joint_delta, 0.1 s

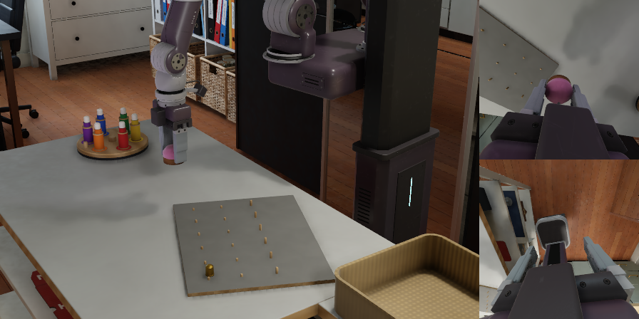R joints -14 5 30 121 0 24 14, 327 -123 217, 0 0 -100, 0 -100 0, 94. L joints 87 24 39 93 -1 23 -5, 76 554 136, -1 1 -100, 99 -14 -1, 50. Torso joints 803. Base. Camera -1172 1508 789, 67 -63 -39, -68 -73 -1

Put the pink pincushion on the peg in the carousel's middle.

R500500500500502500498500 L415490505513511492540494 B500500500
